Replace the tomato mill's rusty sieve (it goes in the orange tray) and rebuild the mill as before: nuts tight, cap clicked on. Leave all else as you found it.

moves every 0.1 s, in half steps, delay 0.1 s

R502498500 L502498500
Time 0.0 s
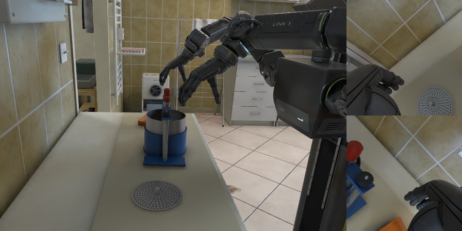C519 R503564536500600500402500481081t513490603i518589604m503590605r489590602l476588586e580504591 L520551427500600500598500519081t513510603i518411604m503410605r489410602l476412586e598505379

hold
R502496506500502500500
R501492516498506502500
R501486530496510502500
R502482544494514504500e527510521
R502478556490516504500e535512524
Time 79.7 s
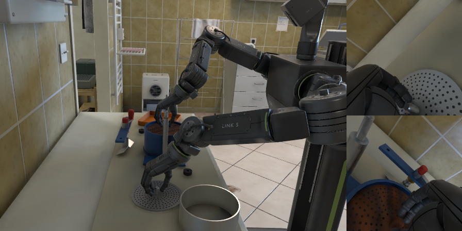C519 R497592489500600500400500498016t513525604i518554605m503553605r489553603l477555592e542520558 L494612417500600500600500501015t513475604i518448605m503447605r489447603l477445592e579543380

R502502502t500505500i500495500m500495500r500494499l500495500 Lt500497500i500505500m500505500r500506500l500505500
R502502502i500495500m500495500r500494500l500495500 L502502502t500496500i500505500m500505500r500506500l500505500
Rt500502500m500495500r500495500l500495500 Lt500499500i500501500m500505500r500506499l500506500
Rt500499500i500500499m500495500r500496500l500495500 Lm500505500l500506500
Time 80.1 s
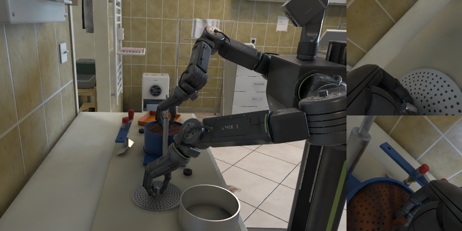C519 R497593489500600500400500498008t513528605i518550606m503548605r489545602l477549592e541521557 L494613417500600500600500502008t512473605i518451606m503453605r489455603l476451592e579544380

Rm500495500l500496500 Lt500498500i500503500m500501500r500503500l500505500
Rt501508498i500495499m500500499l500497500 Lt501492498i500506498m501500499
Rt501513496i499492498m500500498 Lt501487496i499508497m501501498
hold
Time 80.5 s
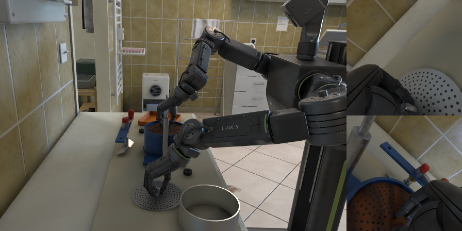C519 R497593489500600500400500498006t513529605i518550606m503544605r489542602l476544592e541521557 L494613417500600500600500502007t513472605i518452606m503454605r489458602l476457592e579544380

Rt501507498i499494498 Li499508497m500503499r500502500l501501500
R500496502t501508498i500492498 L502494502
R502494502t502509497 L502492502
R502488502t502510497i500491497 L502488502
R503482503t502511497r500499500 L503482503
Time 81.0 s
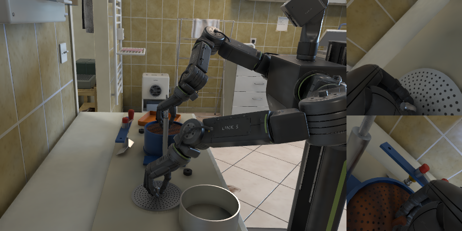C519 R497593489500600500400500498005t512529604i518550606m503544604r489542602l476543592e541521557 L494613416500600500600500502006t512471604i518452606m503454605r489460602l477458592e579544380

R503470503i499491497 L501470504t502488496i499509497
R503458503m500499500 L502456508m500504498
R502438502t502511496i499490496 L502434520500500498500t502487496i499510497
R502420502t502512496i499489496m500498500e516464507 L503412534t502486495i500511496
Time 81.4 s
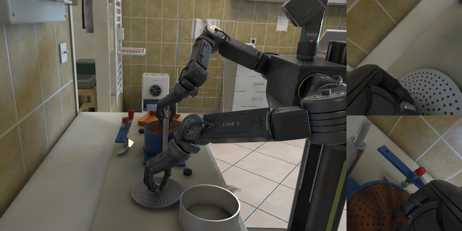C519 R497589489500600500400500498004t512530604i518550606m503544604r489541602l476543592e542519558 L494609417500600500600500502005t513471604i517452606m503454605r489460602l477458592e580543379

R502396502t503513495i499488495e522456507 L505394548t502485495
R501378506t503514495e527450510 L504384556500500498500e485452516
R500372518e531448520 L505378560e482448520
R498376539e541440530 L505374560e479444525
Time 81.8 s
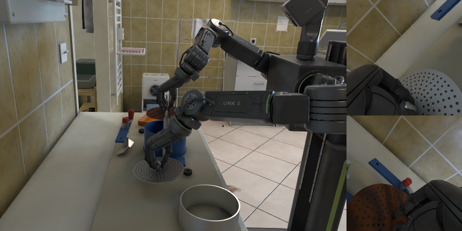C519 R497574489500600500400500498003t512531604i519550606m503543604r489541602l476543592e546512560 L494594423500600500600500502004t513470604i519452606m503455605r489460602l477458592e579537380

R496406575t504513495i498487495e543452556 L503372561500500498500
R492438604e539472582 L504374563
R489468627e533496601 L505378571
R487486636e532510606 L506388581500500498500
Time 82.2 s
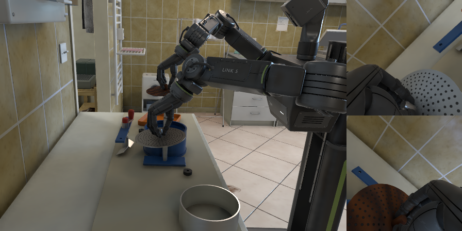C519 R496557498500600500400500498003t512531604i518550606m503543604r489541602l476543592e552504568 L495573433501600500600499502004t513470604i519452606m503455605r489460602l477458592e576528385

R488496640e534520605 L507410597i498512495
R490502638e537528602 L507434613499500496500e458432571
R489518634e536536597 L507460625e453434582
R489536627e531550592 L507480634e450444589
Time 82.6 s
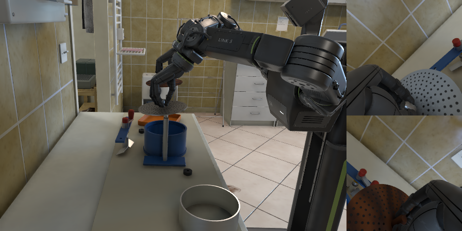C519 R494556521500600500400500498003t512531604i518550606m503543604r489541602l476543592e558506586 L495558448503600500600497502004t513470604i519452606m503455605r489460602l477458592e570518393

R490564613 L508492638502500498500e451448595
R493588598 L508500636502500498500e455450602
R493606581 L506516630501500496500e456464604
R498616572 L508536619e454484596
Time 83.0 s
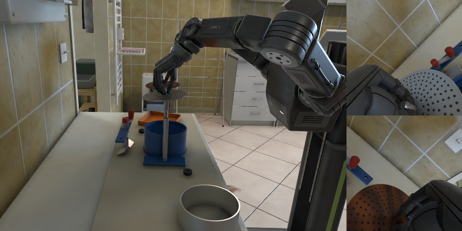C519 R491565541500600500400500498003t512531604i518550606m503543604r489541602l476543592e563515601 L496555470504600500600496502004t513470604i519452606m503455605r489460602l477458592e563508408

R496618566 L508570590e457508573
R496618564 L507600558e457530546
R497614560 L504616526e457550520
R498606556e506564527 L504618507e461554509
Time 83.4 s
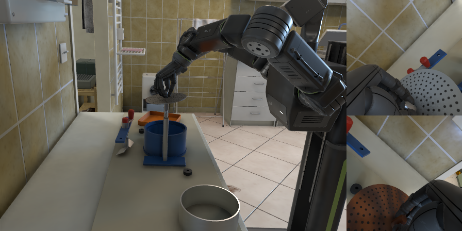C519 R490585553500600500400500498003t512531604i518550606m503543604r489541602l476543592e565525608 L497565487506600499600494502004t513470604i519452606m503455605r489460602l477458592e556507422

R498588548 L504598501
R500564537 L504574499
R501538522 L504542499
hold
